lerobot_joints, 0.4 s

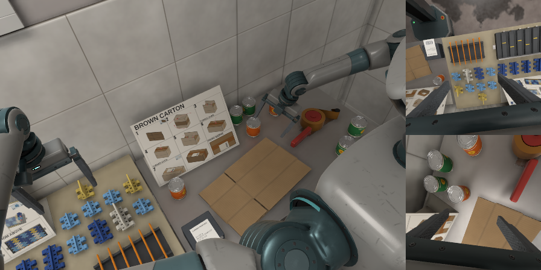R joints 72 49 -99 109 60 -57 -42, 597 -223 146, 26 17 -95, -90 -33 -30, 128. L joints 120 76 -109 101 99 -98 24, 512 541 457, 0 0 -100, 0 100 0, 128. Torso joints 870. Base. Camera -12 377 1077, 59 -27 -76, -52 -85 -10
{"right_j1.pos": 71.9, "right_j2.pos": 48.7, "right_j3.pos": -99.4, "right_j4.pos": 108.8, "right_j5.pos": 59.6, "right_j6.pos": -57.3, "right_j7.pos": -41.9, "right_grip.pos": 100, "left_j1.pos": 119.9, "left_j2.pos": 75.9, "left_j3.pos": -109.0, "left_j4.pos": 100.8, "left_j5.pos": 98.8, "left_j6.pos": -98.4, "left_j7.pos": 24.4, "left_grip.pos": 100, "t1.pos": 870.1, "forward.pos": 0.0, "left.pos": 0.0, "turn_left.pos": 0.0}

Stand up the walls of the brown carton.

{"right_j1.pos": 70.3, "right_j2.pos": 50.8, "right_j3.pos": -100.0, "right_j4.pos": 109.2, "right_j5.pos": 67.3, "right_j6.pos": -68.3, "right_j7.pos": -37.8, "right_grip.pos": 100, "left_j1.pos": 119.8, "left_j2.pos": 75.9, "left_j3.pos": -109.0, "left_j4.pos": 100.7, "left_j5.pos": 98.8, "left_j6.pos": -98.4, "left_j7.pos": 24.4, "left_grip.pos": 100, "t1.pos": 870.0, "forward.pos": 0.1, "left.pos": 0.2, "turn_left.pos": 0.0}
